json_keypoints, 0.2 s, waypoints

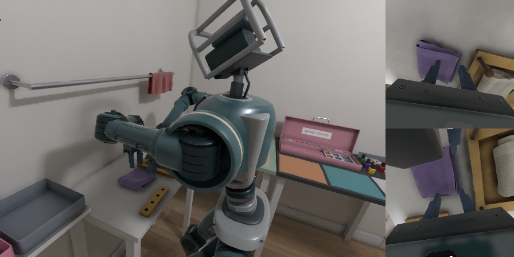R 364 -77 64, 21 8 -97, 0 -100 -8, 44. L 457 -76 68, -10 7 -99, 1 -100 -7, 44. Base. Camera -58 582 586, 32 -88 -36, -92 -38 10
{"right": {"points": [338.8, -86.8, 180.6, 364.0, -45.3, 66.3, 364.3, -108.9, 61.1]}, "left": {"points": [469.3, -84.3, 187.2, 457.6, -108.5, 65.9, 457.2, -44.3, 70.2]}, "base": [0.0, 0.0, 0.000]}

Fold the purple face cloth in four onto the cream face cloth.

{"right": {"points": [339.8, -75.9, 196.1, 364.4, -38.3, 80.3, 364.6, -102.1, 77.2]}, "left": {"points": [470.0, -63.8, 201.1, 457.9, -91.0, 80.5, 457.5, -26.7, 83.2]}, "base": [-0.2, 0.0, 0.000]}
